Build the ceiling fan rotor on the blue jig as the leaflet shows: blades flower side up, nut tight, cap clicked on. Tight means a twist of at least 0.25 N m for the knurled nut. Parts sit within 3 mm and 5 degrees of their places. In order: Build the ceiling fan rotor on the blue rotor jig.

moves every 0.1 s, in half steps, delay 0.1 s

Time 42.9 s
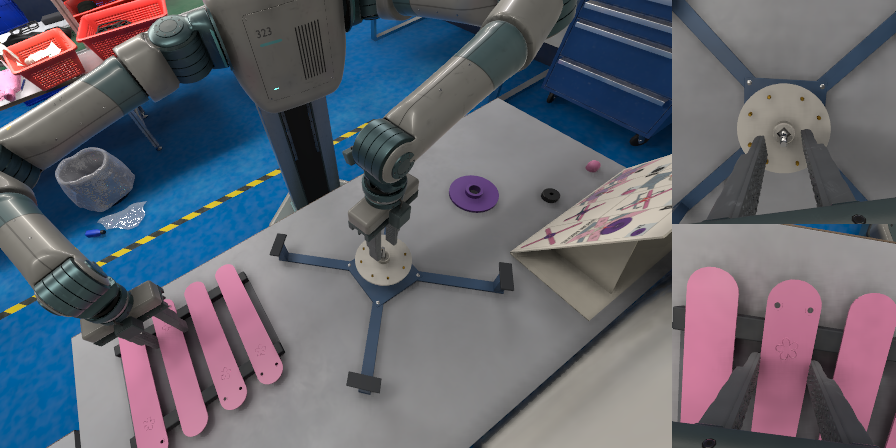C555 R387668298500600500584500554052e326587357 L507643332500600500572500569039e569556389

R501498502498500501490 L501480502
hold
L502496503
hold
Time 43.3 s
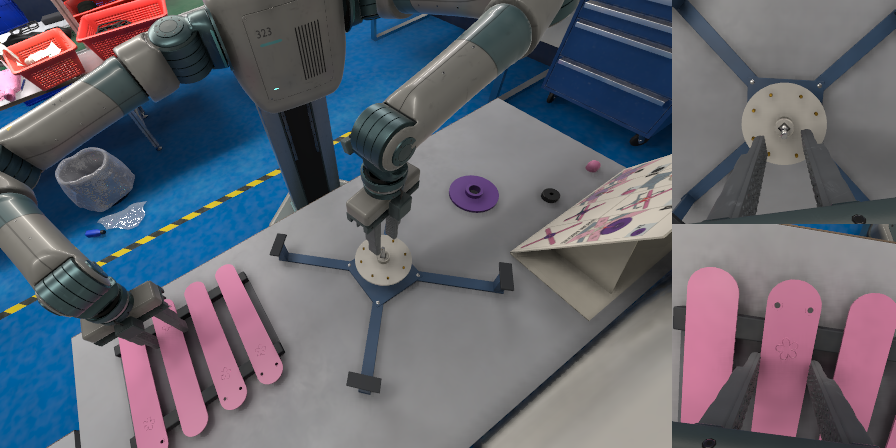C555 R387668298500600500584500554052e326587357 L507638332500600500572500569039e569554389

hold
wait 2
R501486502 L509498511499494498527
R501468502 L522498519500484500500
R507438503 L543498537500468500500
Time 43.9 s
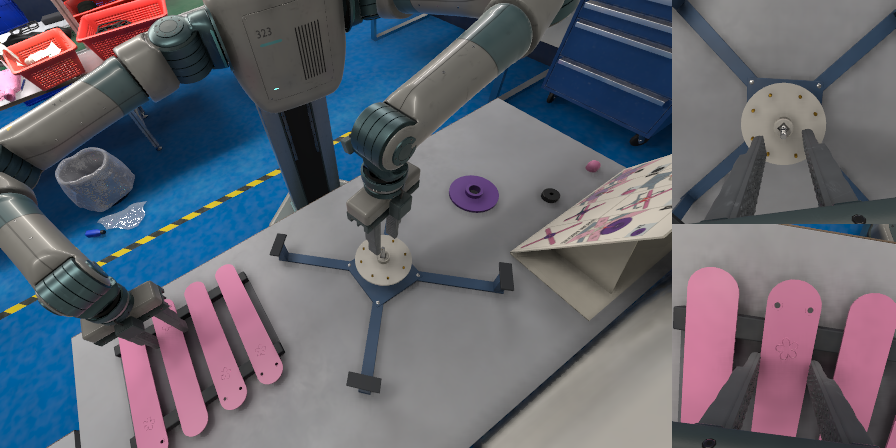C555 R387667298500600500584500554052e326587357 L508638333500600500571500570056e569554390

R518412505500502500500 L565500556500452500500
R554398506500508500500 L587500575500434500500
R591402508500516500500 L603500588500418500500e589480583
R624418510500526500500 L613500596500408500500e593480595
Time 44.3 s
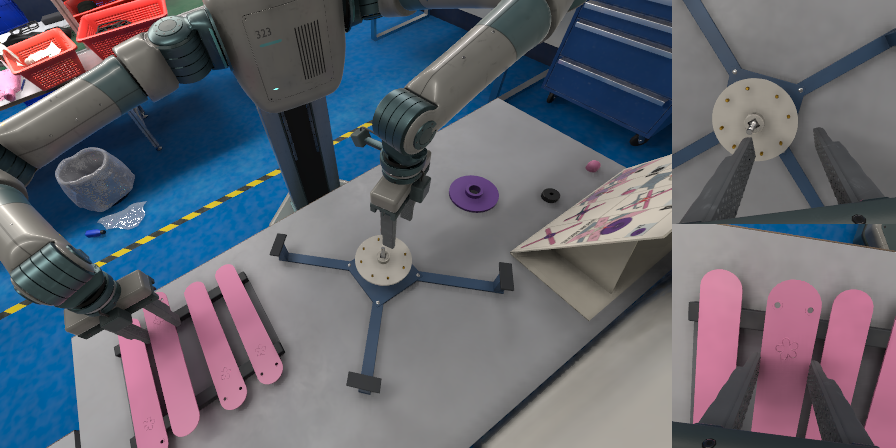C555 R392652298500600499586500552052e329583353 L520638343500600500545500589066e583551401

R642438510500532500500e590484425 L616502599500404500500e591486603
R651454512502534499500 L616506599500404500500e588494610
R655466511502534499500 L616512599503404501500e579498611
R656476513500536500500 L614526598503402501500
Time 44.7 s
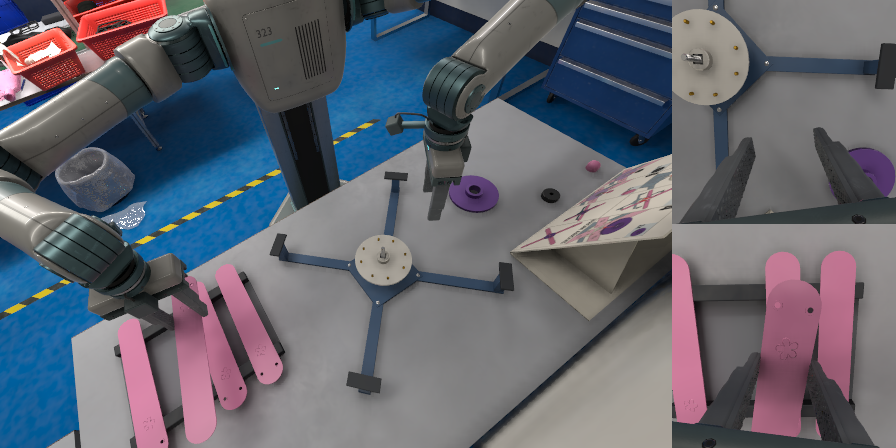C555 R417642300500600500594500534052e345581340 L540639359500600499489501599066e599548421

R658484512499536498500 L610540596502402499500
R660492511499536498500 L605558592502404499500
R660496511499536498500 L596570585502404499500
R660498511499536498500 L580576572500404500500e541544581
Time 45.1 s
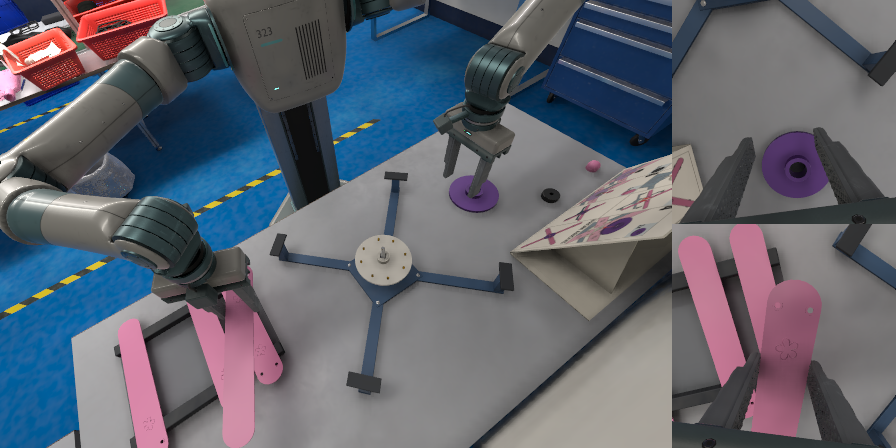C555 R445640302500600500599500513052e368581329 L559647375500600500435500576066e611554441

R658498512499536498500 L566570557500402500500
R656498513499534498500e649498472 L545554540500404500500
R656498513497532499500e654492481 L526536526502404499500
R657500510497528499500 L511520514501404497500
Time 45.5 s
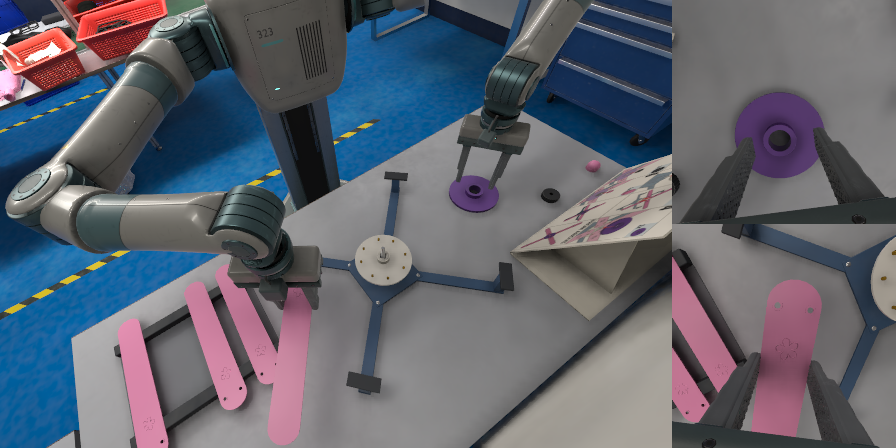C555 R469640303500600501600500494052e387581325 L570658384499600500406499534066e615559449

R650508510499522498500 L504508507501406497500e502508499
R622532509 L501498502499416498500e501500497
R585556507 L498496501500430500500
R544562505 L497498502500450500500
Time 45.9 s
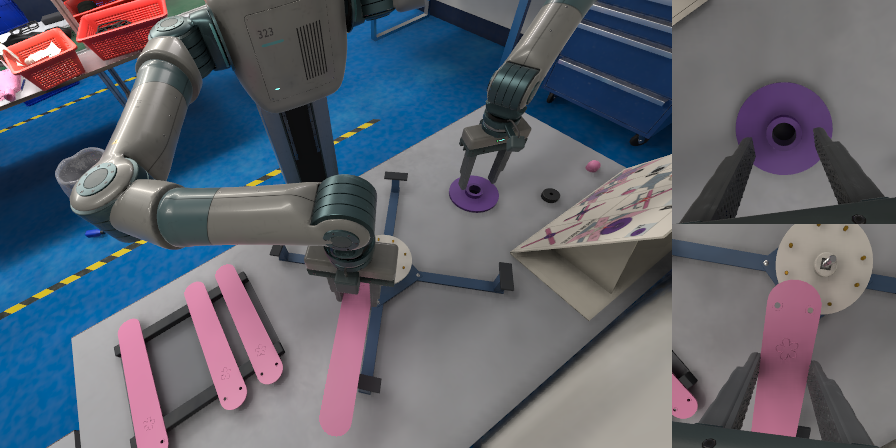C555 R498643305499600501598501479052e417582325 L572661386500600500404500473066e616561451

R516548502 L496498501500468500500
R501528502 L496498501500484500500
hold
hold
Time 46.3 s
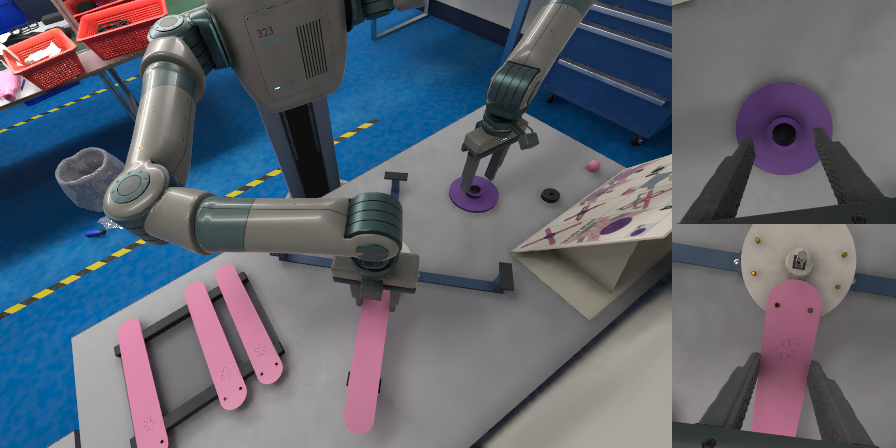C555 R502651305500600500598500479052e419585325 L572661386500600501411500455066e616561451

hold
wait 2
R496498501
L496496501
R496498501
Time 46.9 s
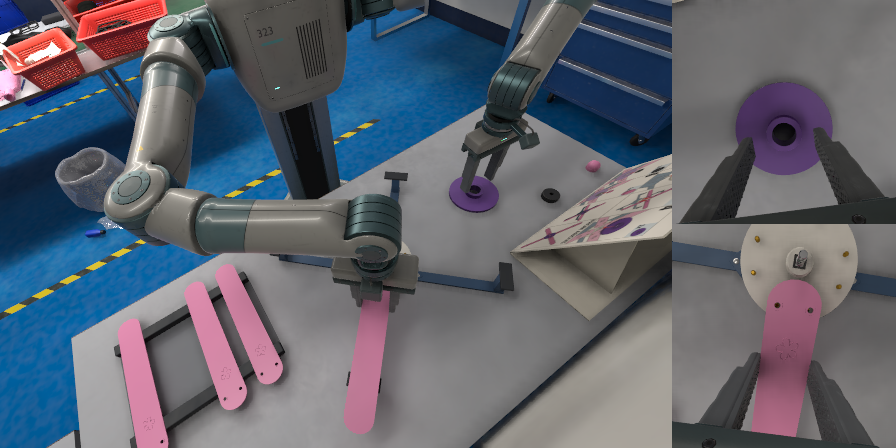C555 R502651305500600500598500479052e418586325 L572661386500600501411500455066e616561451

hold
L496498501
hold
hold
R497504502498502501500
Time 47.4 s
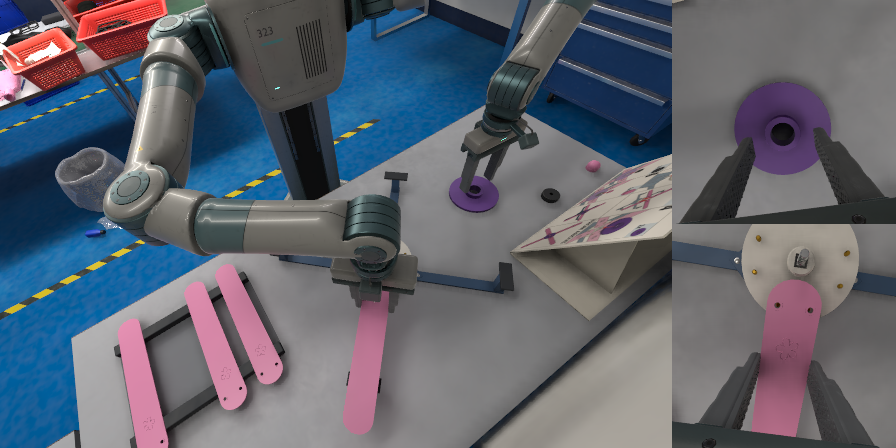C555 R501651305500600500598500479052e418586325 L571661386500600501411500455066e616561451

R497510502
R497518502
R497520502
R497520499
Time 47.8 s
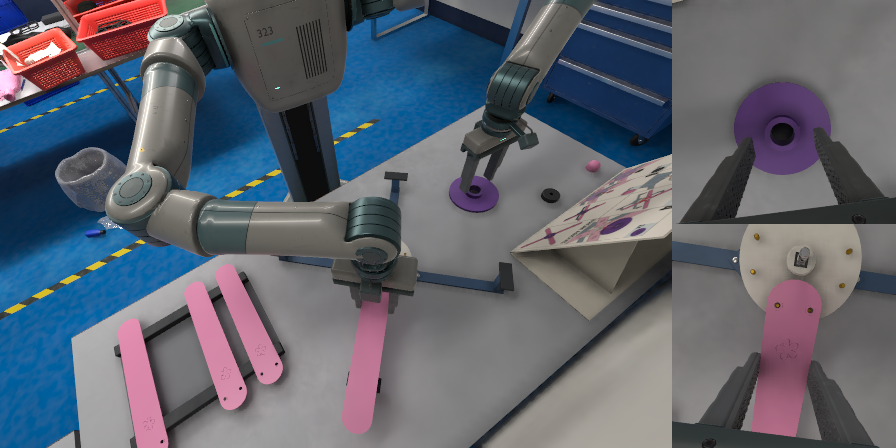C555 R501654305499600500598501478052e418587325 L571661386500600501411500455066e616561451

R497516499
hold
hold
R497500502499502498500
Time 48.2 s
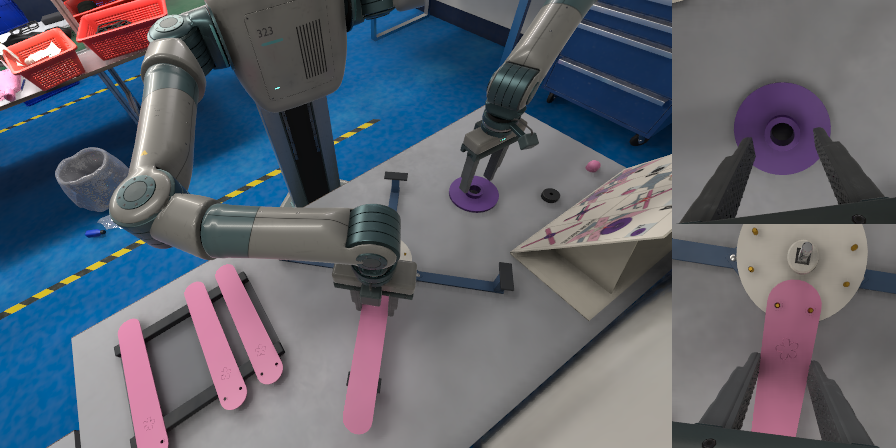C555 R501656305499600500598500478052e418588325 L571661386500600501411500455066e616561451

hold
hold
R498500501500500500512
hold
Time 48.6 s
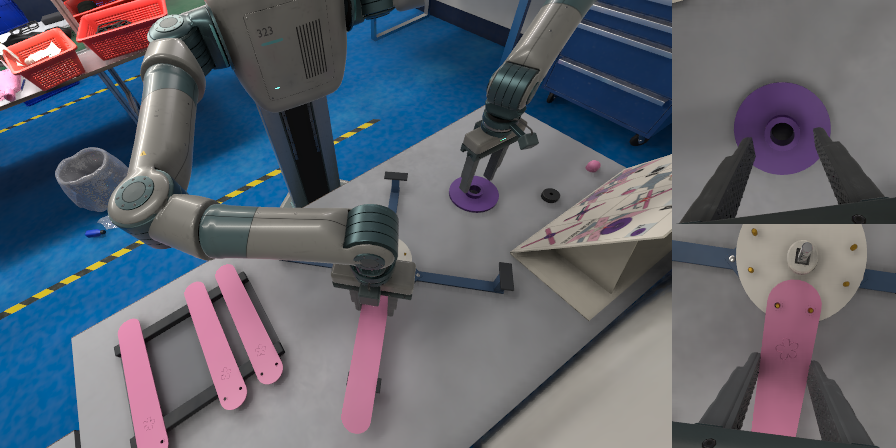C555 R501656305500600500597500477064e418589325 L571661386500600501411500455066e616561451

hold
hold
R498494501
R497484499
R494470499500498500503
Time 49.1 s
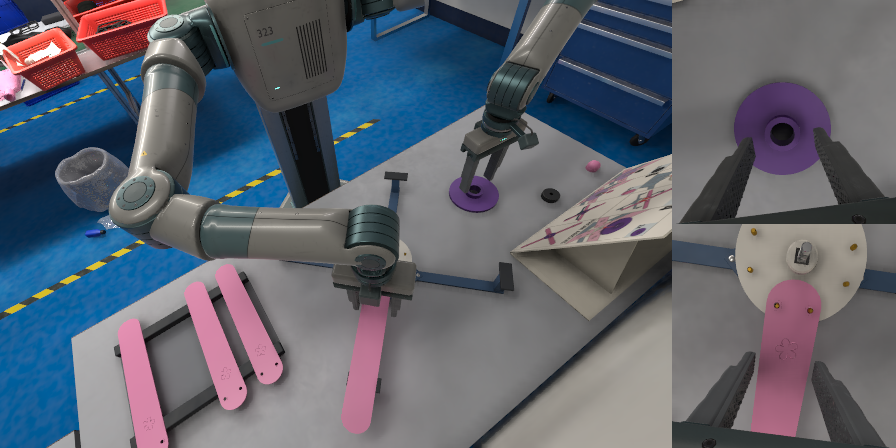C555 R501656305500600500597500478064e418588325 L571661386500600501411500455066e616561451

R481446496
R457432489500496500500
R417442478500486500500
R378464467500474500500
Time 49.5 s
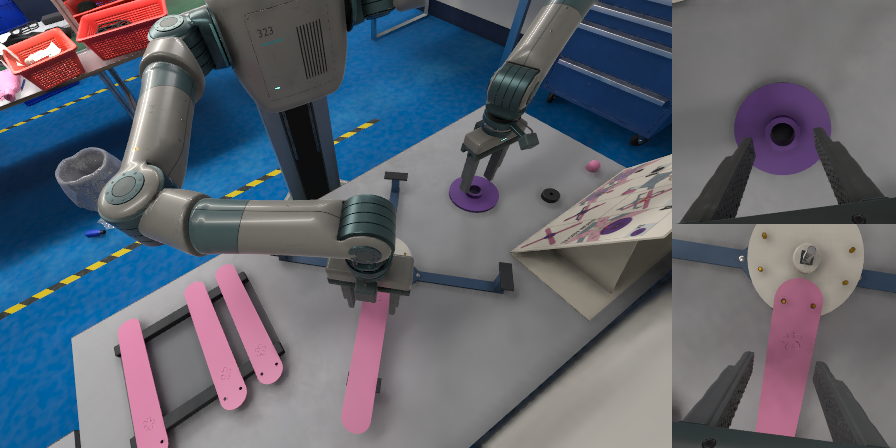C555 R497647304500600500598500480067e412583324 L571661386499600501411500455066e616561451

R353486462500462500500
R347498459500454500500
R345504460500450500500
R347508459501450502500
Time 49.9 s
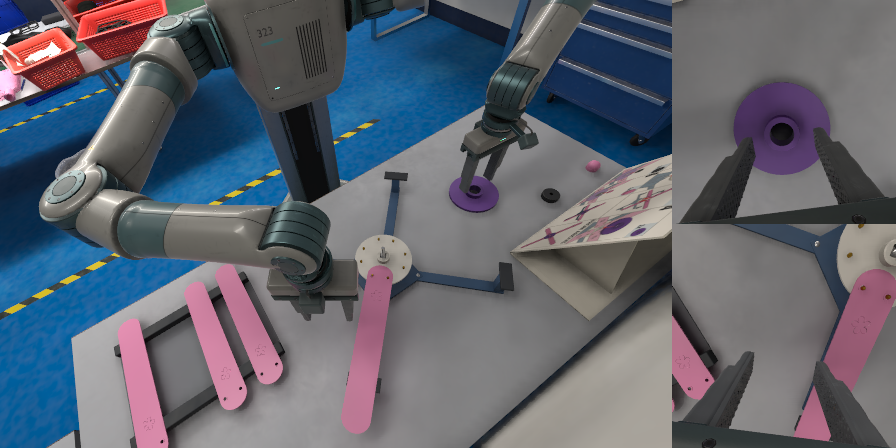C555 R473645297501600499600499503067e388582325 L571661386500600501411500455066e616561451

R347518459501450502500
R350528459501448502500
R352540460500448500500
R359548463500452500500
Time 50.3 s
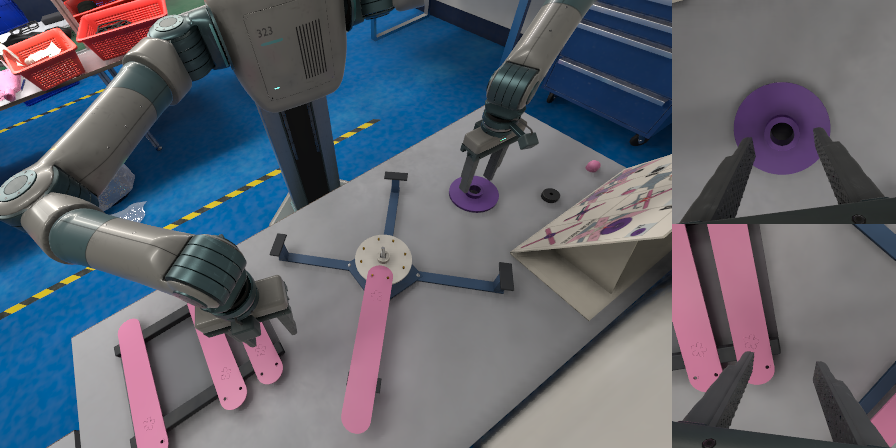C555 R449648290500600500595500530067e372584328 L571661386500600501411500455066e616561451

R374552467500462500500
R395548470499474503500
R423538481499486503500
R451524487
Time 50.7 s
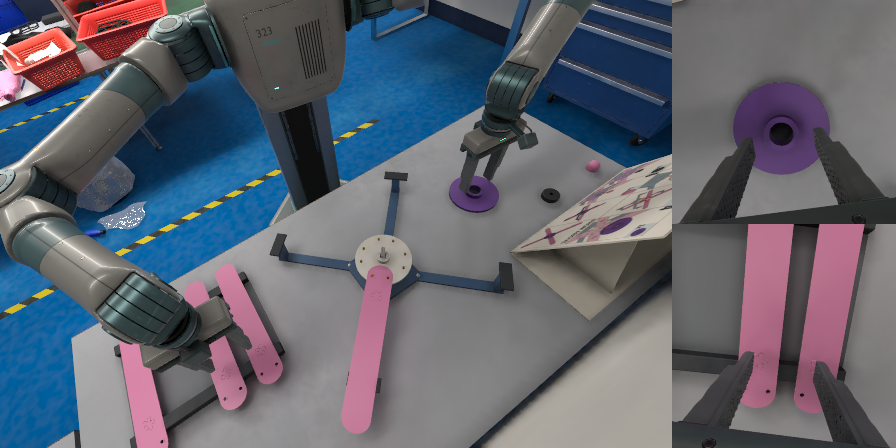C555 R427657284501600500585499552067e357587334 L571661386500600501411500455066e616561451

R473512496
hold
hold
hold
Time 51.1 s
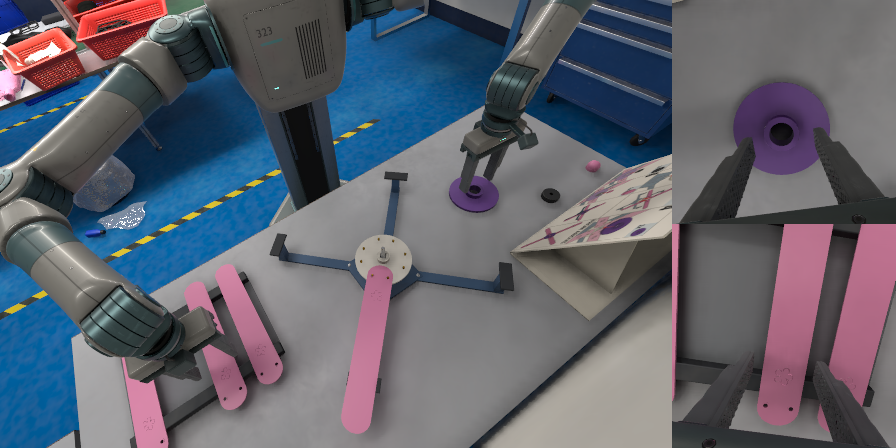C555 R420660282500600500584500554067e354588336 L571661386500600501411500455066e616561451

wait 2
R501496502
R503496501
hold
R501498502
hold
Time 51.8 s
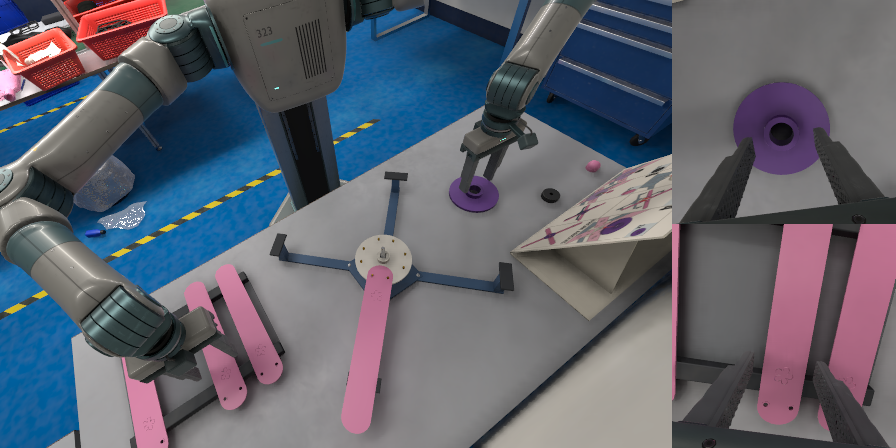C555 R421660282500600500584500554067e354588336 L571661386500600501411500455066e616561451

hold
R501504504
R501512504
R502526506
R502536506
R501534504
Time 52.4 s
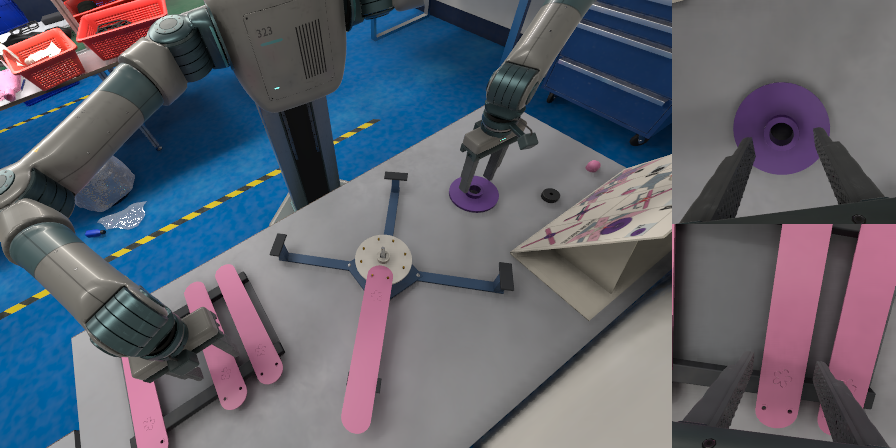C555 R421663282500600500584500554067e355590336 L571661386500600501411500455066e616561451

R499526503
hold
R499504503
hold
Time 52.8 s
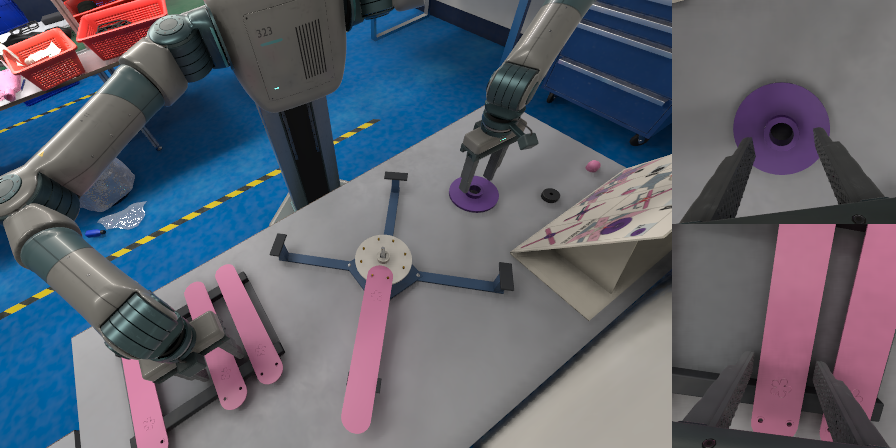C555 R421668282500600500584500554067e355591336 L571661386500600501411500455066e616561451

R499498503499502498460
R499498503500502500460
R499498503500500500460
R501498502500500500490
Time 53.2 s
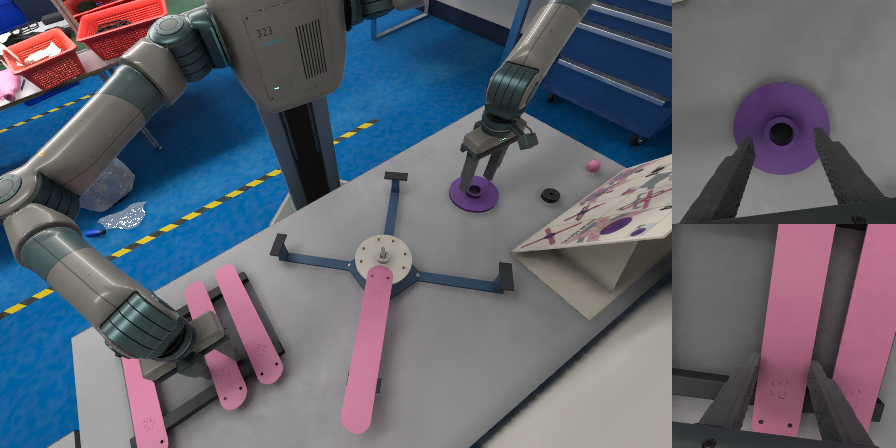C555 R421668283500600500584500554052e355591336 L571661386500600501411500455066e616561451

R500498500500500500490
R500498500500500500490
hold
R499498503
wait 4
R499486503
R499470503
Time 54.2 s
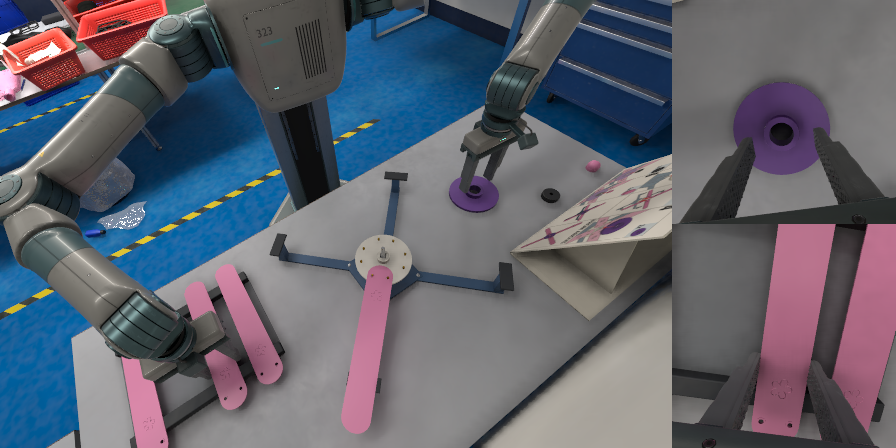C555 R421668282500600500584500554052e355591336 L571661386500600501411500455066e616561451

R504440502500502500500
R514414507500508500500
R545402518500524500500
R578402533500542500500e547462474
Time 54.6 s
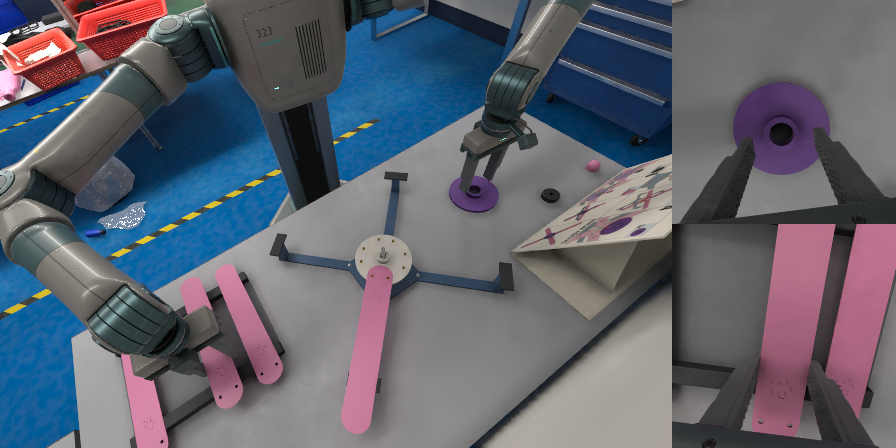C555 R422657283500600500586500551052e355587335 L571661386500600501411500455066e616561451

R609420543501564502500e569468467
R624436548500580500500e586476463
R632454553502590499500e596486464
R636464555502594499500e602488467
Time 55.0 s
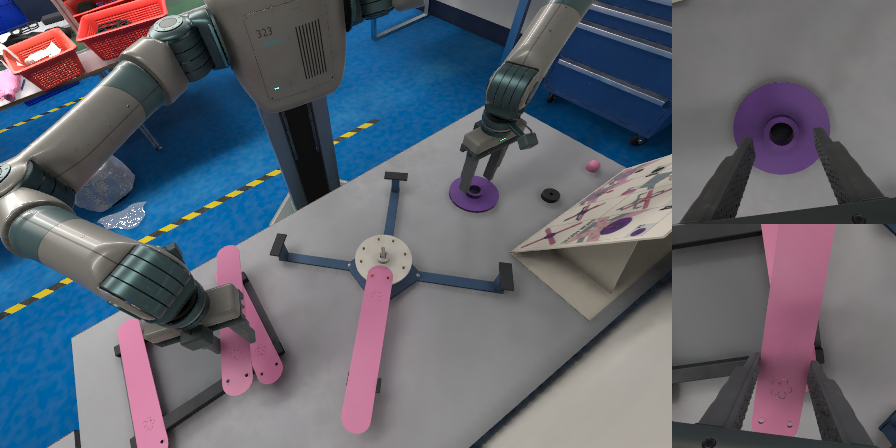C555 R441644290500600499599500514052e368582330 L571661386500600501411500455066e616561450

R636476555502596499500e606492469
R637484557500596500500 Le498500497
R637492557499596498500
R639492556499596498500
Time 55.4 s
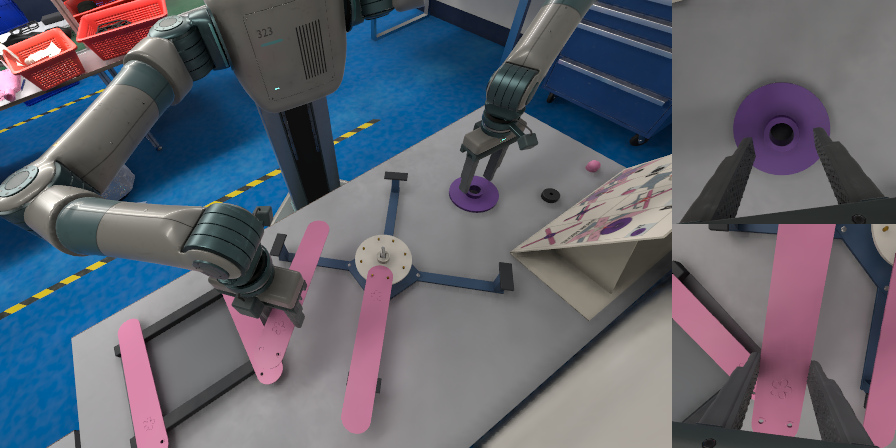C555 R465640299499600500590501457052e387580325 L571661386500600501411500455066e616561451

R639498556499596498500
R639498556499596498500
R639498556499596498500
R639498556499596498500
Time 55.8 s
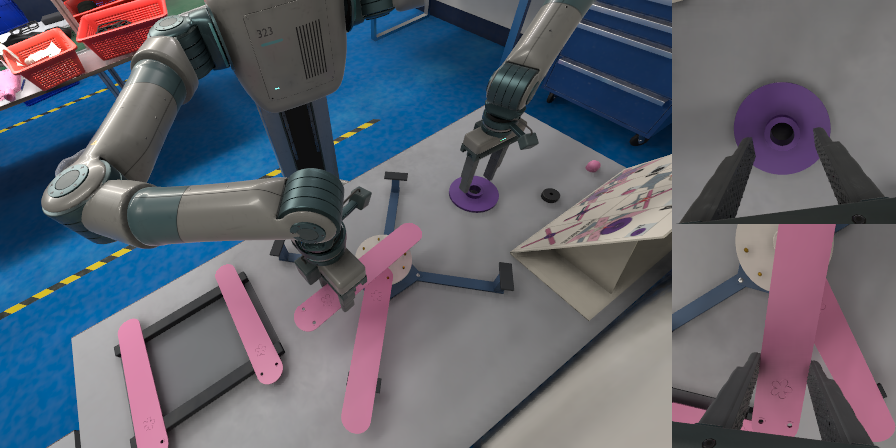C555 R487640308499600500558500418052e404580324 L571661386500600501411500455066e616561450

R639498556499594498500
R639498556499590498500
R639502556499574498500
R636508555499556498500
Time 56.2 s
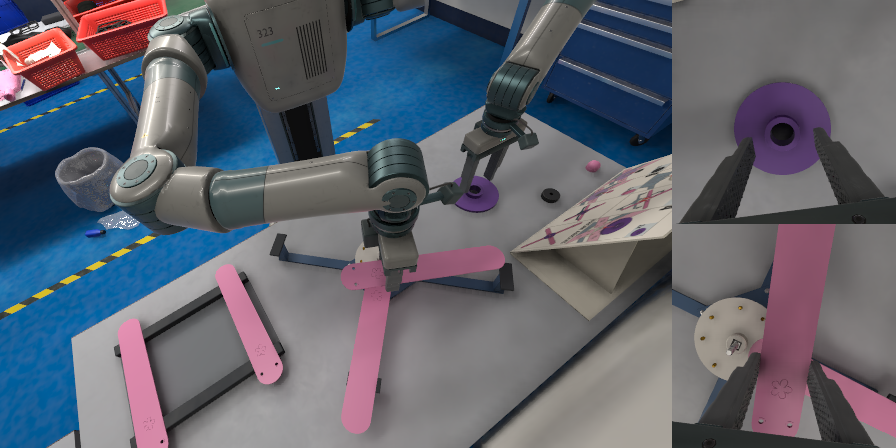C555 R515640318499600500498500400052e434580328 L571661386500600501411500455066e616561450

R609532543498532497500
R576556532
R537562517
R513548506
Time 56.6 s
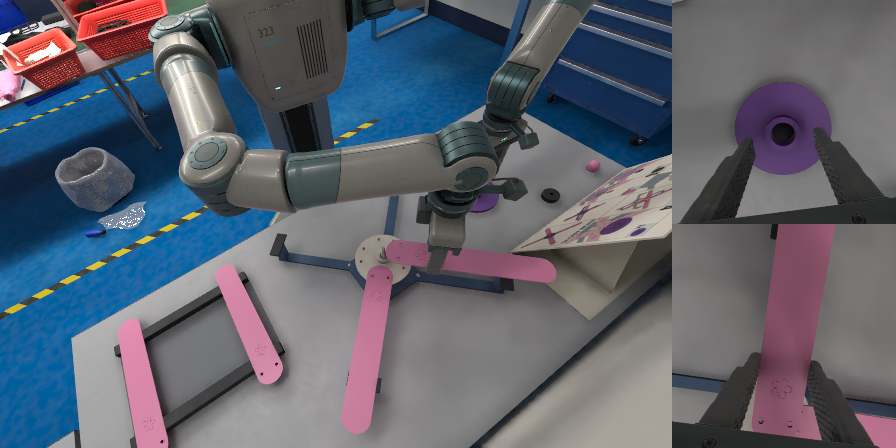C555 R533645325499600500479500402052e448582334 L571661386500600501411500455066e616561450

R501526502
R498510501500500500500
hold
hold
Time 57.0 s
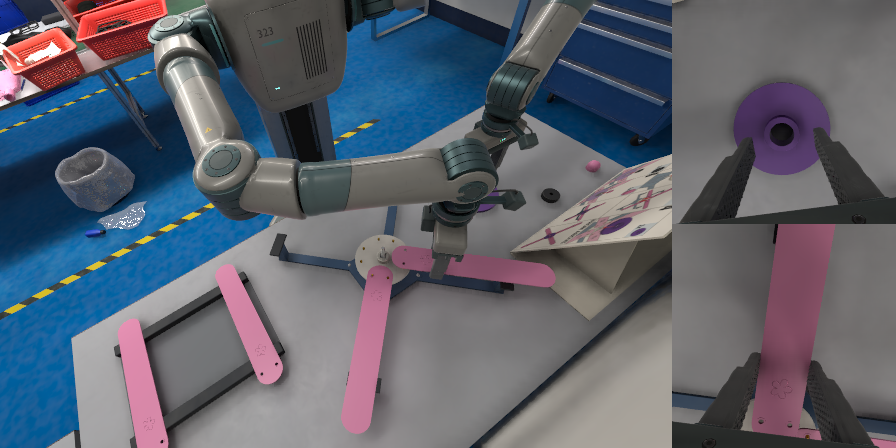C555 R535651326500600500478500402052e450586335 L571661386500600501411500455066e616561450

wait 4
R496498501
hold
hold
hold
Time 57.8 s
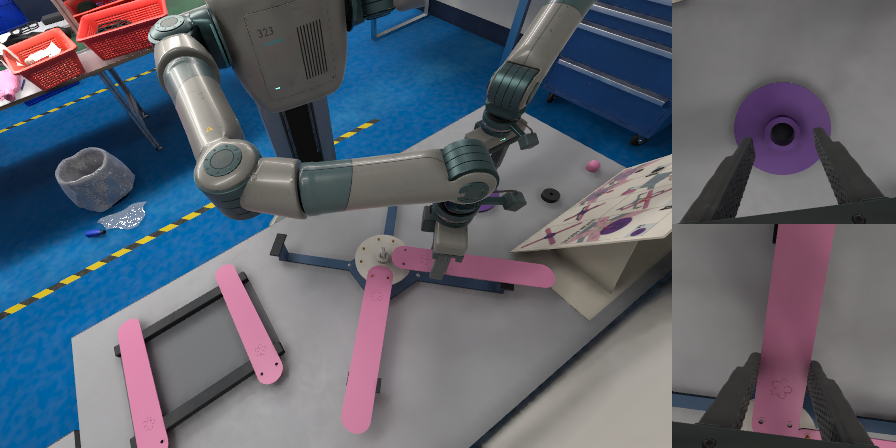C555 R534651326499600500478500402052e450586335 L571661386500600501411500455066e616561450

R497502502
R498508504
R498516504
R498520504
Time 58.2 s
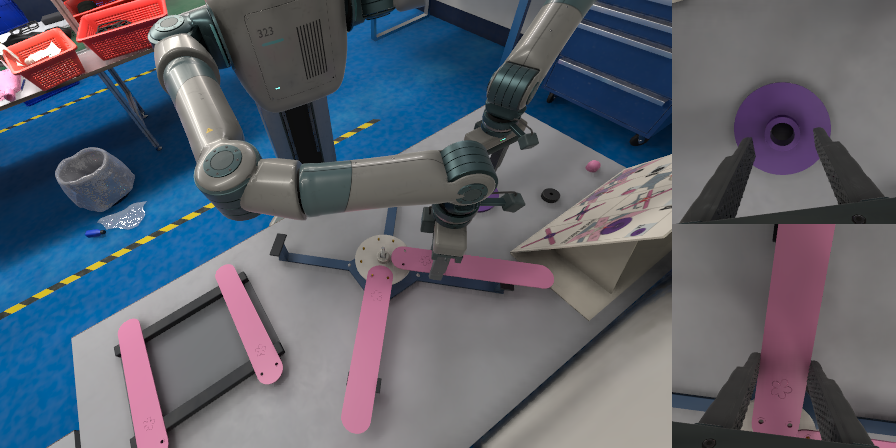C555 R534652326499600500478500402052e450586335 L571661386500600501411500455066e616561450

R498520504
R497516502
R498510501
hold
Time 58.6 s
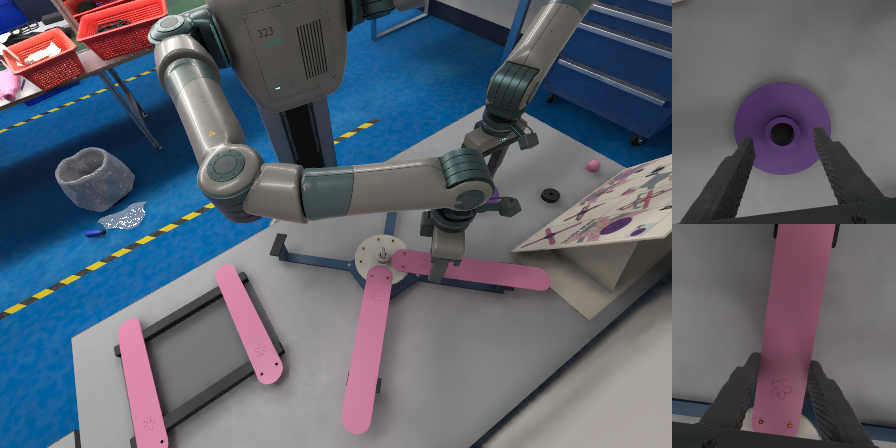C555 R534656326499600500478500402052e450588335 L571661386500600501411500455066e616561450

hold
R497498502500502500500 L498498501
hold
hold
R496498501500500500512
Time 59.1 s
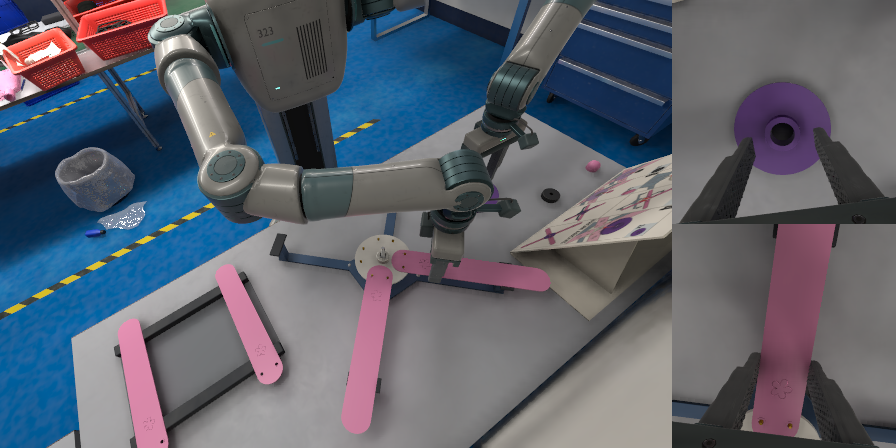C555 R534656326500600500478500402052e449589335 L571661386500600501411500455066e616561450

hold
hold
R498498501
R498496501
R498486501
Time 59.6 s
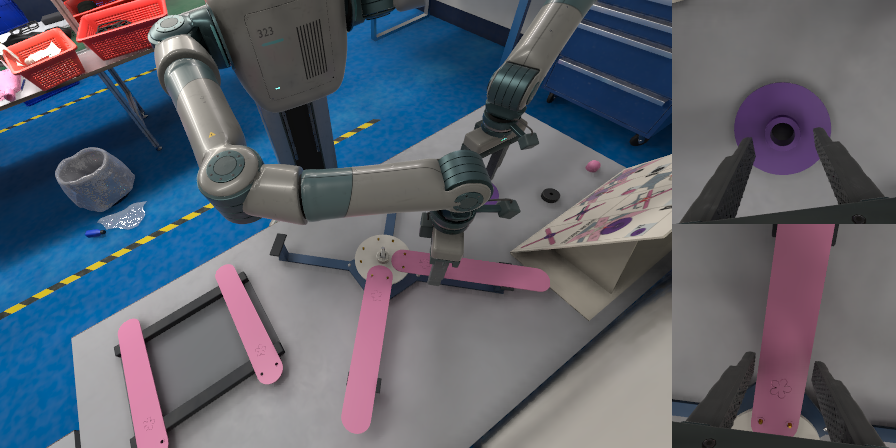C555 R534656326500600500478500402064e449589335 L571661386500600501411500455066e616561450

R498472501
R497444502
R490422499500500500503
R462410486500502500500
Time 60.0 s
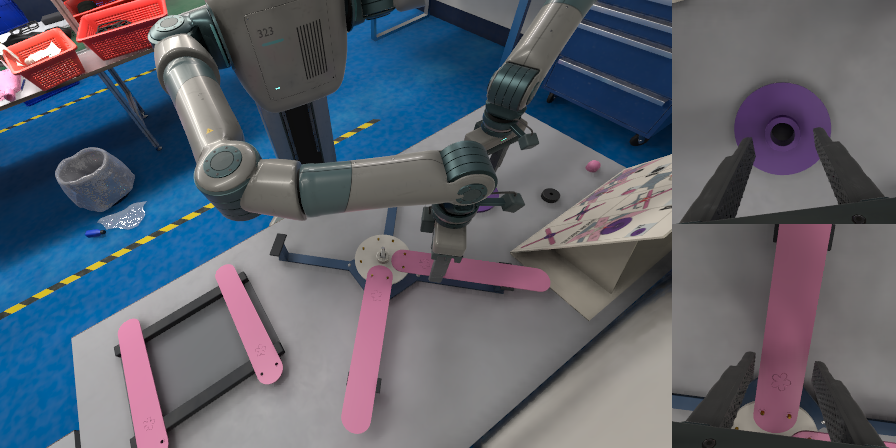C555 R534649326500600500478500402065e449584334 L571661386500600501411500455066e616561450

R429414472500506500500
R394442454500510500500
R374470446500514500500
R361492440500518500500
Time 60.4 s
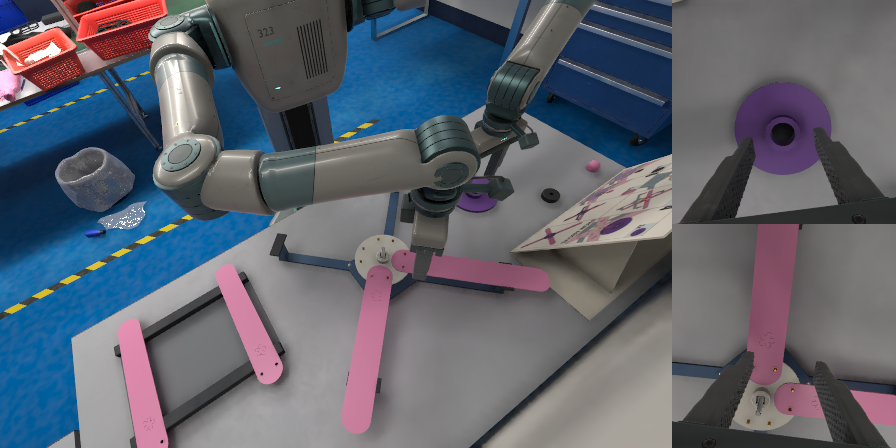C555 R522638321500600499474499403067e440579330 L571661386499600501411500455066e616561450

R358498439500522500500
R359500441503524501500
R359500441503524501500
R359500441501524502500
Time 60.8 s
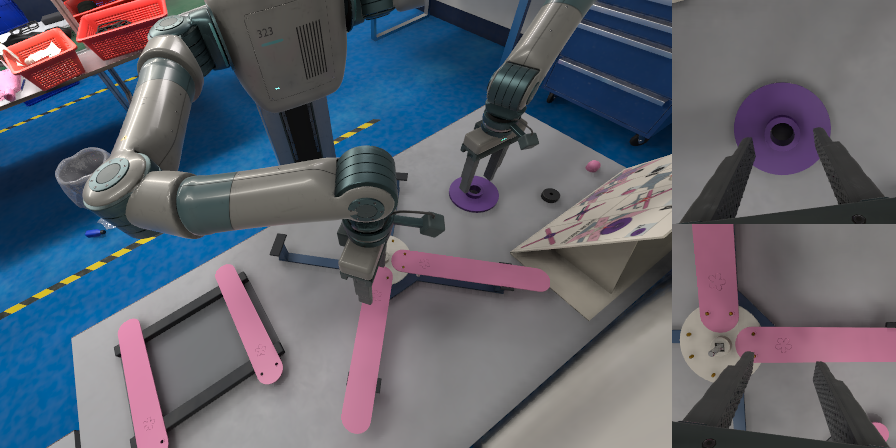C555 R495638308500600500460500408067e411579324 L571661386500600501411500455066e616561451

R358500439500524500500
R359500441500524500500
R359500441500524500500
R359500441501524502500
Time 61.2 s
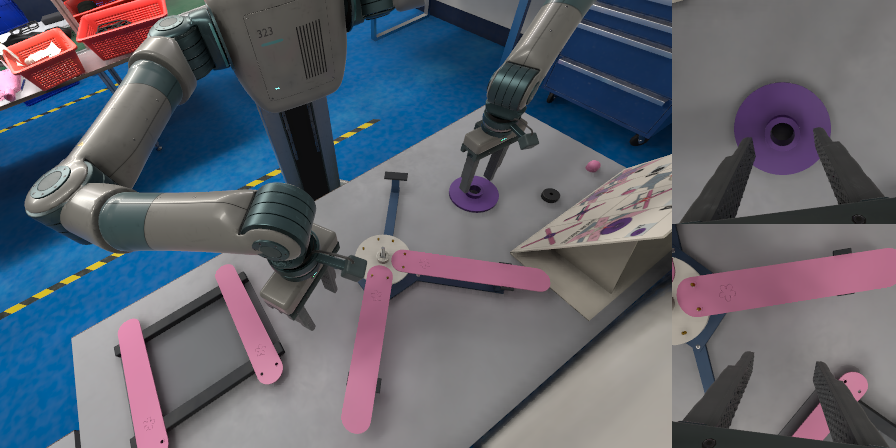C555 R470638298501600500447500415067e389580325 L571661386500600501411500455066e616561451

R361498440501524502500
R361498440501524502500
R361500440498524501500
R359500441498522501500
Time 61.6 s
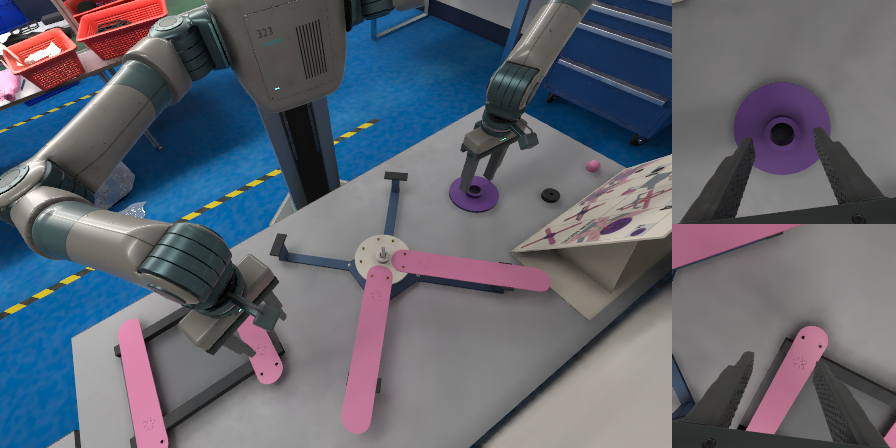C555 R446638287500600500435500424067e372580328 L571661386500600501411500455066e616561451

R359502441498522501500
R361508440500524500500
R364518441500524500500
R365532442500524500500
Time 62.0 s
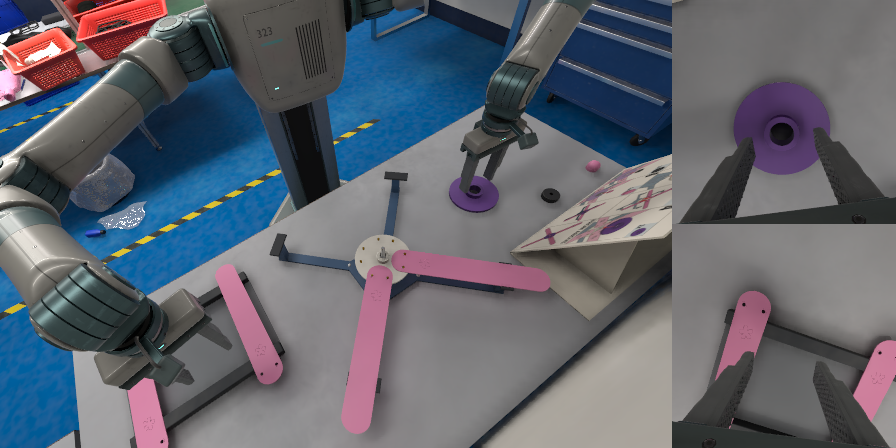C555 R422640276501600500425501434067e359581333 L571661386500600501411500455066e616561451

R369546445498522501500
R375560447498518501500
R385570451498516501500
R398570457
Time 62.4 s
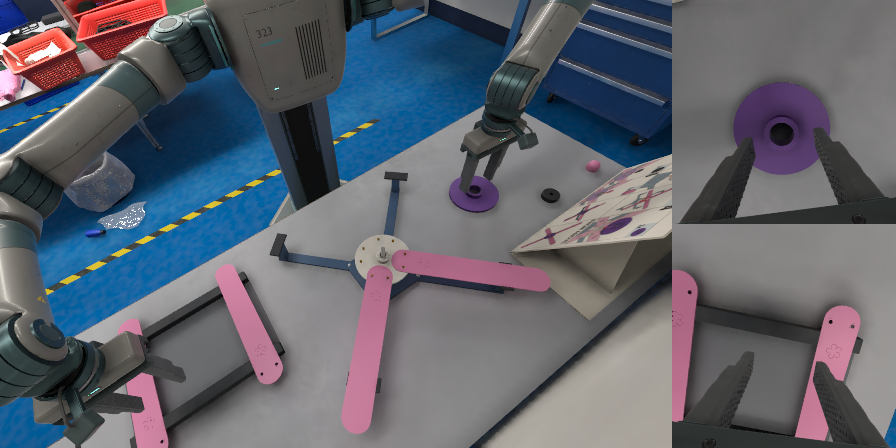C555 R399650266501600501418501443067e352585337 L571661386500600501411500455066e616561451

R415564465498506501500
R439548475
R461532485
R481514493
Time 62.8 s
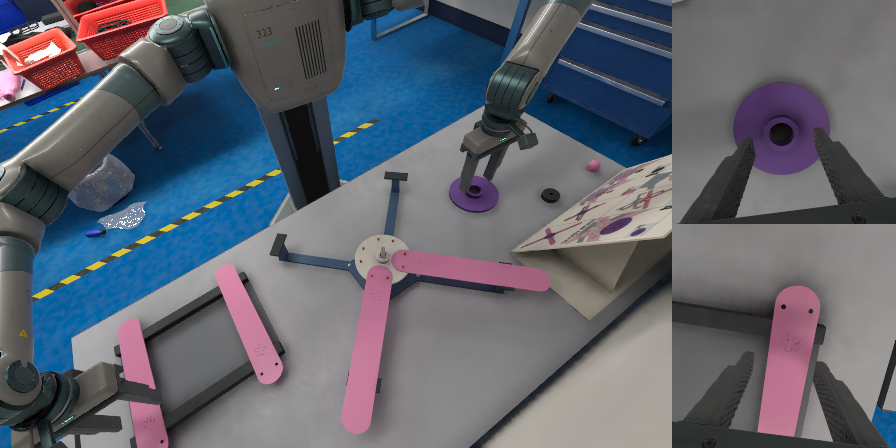C555 R387659260501600501416501446067e351588338 L571661386500600501411500455066e616561451

hold
hold
hold
hold
hold
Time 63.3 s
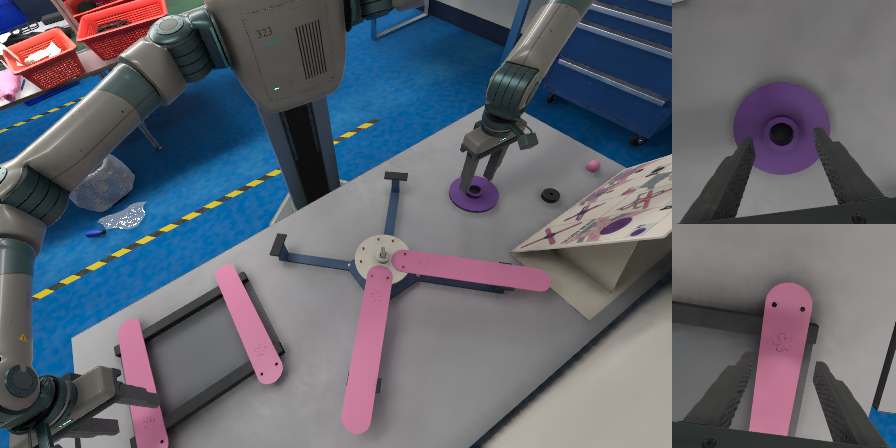C555 R386660260500600500416500446067e350589338 L571661386500600501411500455066e616561450

R502498503
R505498504
hold
hold
hold
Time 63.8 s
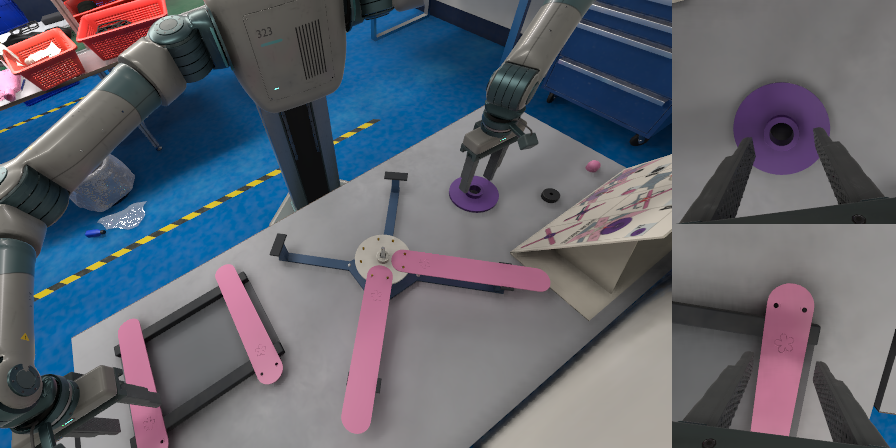C555 R387660260500600500416500445067e351589338 L571661386500600501411500455066e616561450

R501504504
R501510504500502500500
R502524506
R502532506
R503532505
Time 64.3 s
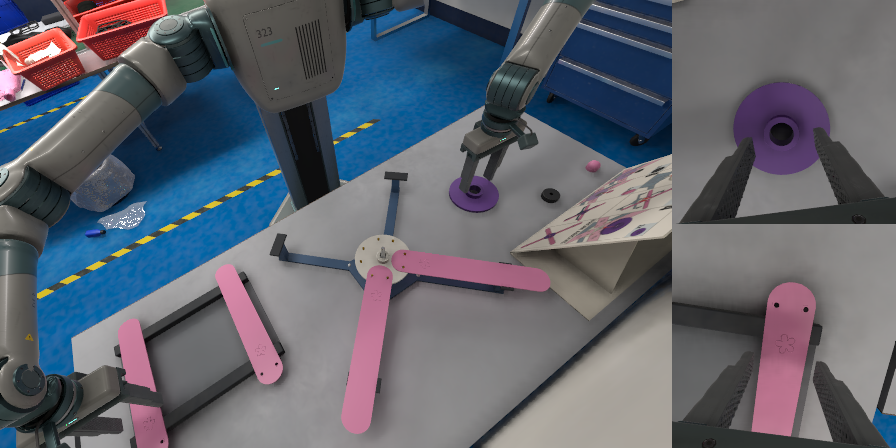C555 R387662261500600500416500446067e350590338 L571661386500600501411500455066e616561450

R502524503
R499512503
hold
hold
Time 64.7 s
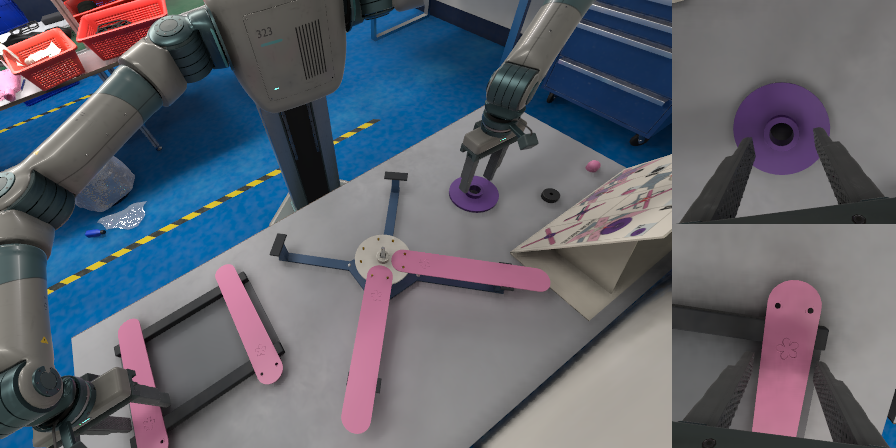C555 R387667261500600500416500446067e351592338 L571661386500600501411500455066e616561450

R501498502498500501460
R501498502498500501460
R501498502501500502460
R499498503500500500490
